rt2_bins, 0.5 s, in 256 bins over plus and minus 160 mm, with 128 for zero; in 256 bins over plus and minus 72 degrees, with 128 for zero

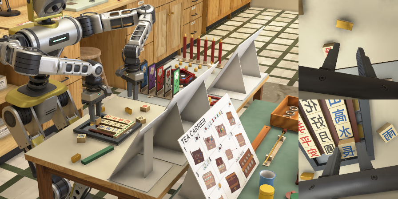R 369 -79 69, 0 0 -100, 8 -100 0, 31. L 363 178 71, 0 0 -100, -95 31 0, 35. Base. Camera 1509 -1317 879, -53 75 -40, 82 58 0

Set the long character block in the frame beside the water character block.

0 125 128 125 128 128 129 202 128 128 128 128 128 128 174 128 128 128
